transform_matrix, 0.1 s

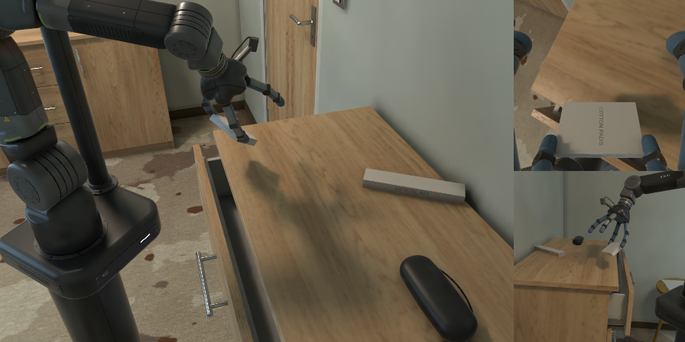R 310 311 142, 2 55 -83, 42 -76 -49, 140, tips 0 -84 146, 83 0 147, 4 73 150, -73 -4 150. Camera 803 -414 599, -44 68 -58, 86 52 -4
matrix: 0.909 0.416 0.025 0.310 0.335 -0.764 0.551 0.311 0.249 -0.493 -0.834 0.142; gripper: 0.140; thumb: 0.000 -0.084 0.146; index: 0.083 0.000 0.147; middle: 0.004 0.073 0.150; ring: -0.073 -0.004 0.150

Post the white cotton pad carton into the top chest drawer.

matrix: 0.955 0.289 0.066 0.307 0.238 -0.881 0.408 0.284 0.176 -0.374 -0.911 0.133; gripper: 0.125; index: 0.084 0.000 0.146; middle: -0.002 0.063 0.151; ring: -0.063 0.003 0.152
